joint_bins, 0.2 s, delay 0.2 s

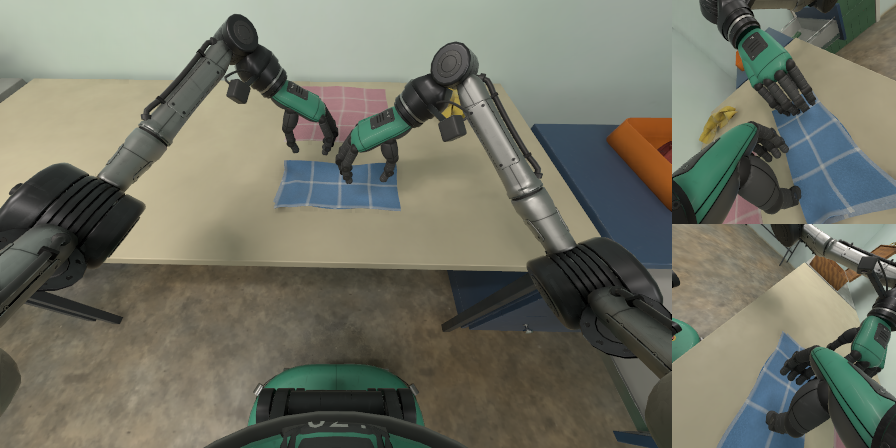R joints 55 22 -31 92 72 -95 -46, 519 -61 853, -1 0 -100, 1 100 -1, 54, tips 15 13 124, 21 82 125, 4 82 125, -12 81 121, -27 83 109. L joints 74 19 -46 63 82 -86 -58, 605 57 853, -1 0 -100, 0 100 0, 49, tips 15 -15 124, 21 -79 125, 4 -79 126, -13 -80 122, -28 -81 109. Torso joints 185. Base. Head 0 45. Camera 164 0 1216, 55 0 -83, 0 -100 0

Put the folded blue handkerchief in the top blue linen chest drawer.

128 125 125 125 125 131 128 131 127 118 129 128 131 128 128 130 128 128 128 128 128 128 128 128 122 126 123 126 132 128 131 128 128 128 128 128 128 128 128 128 128 128 128 128 128 128 128 128 128 128 128 128
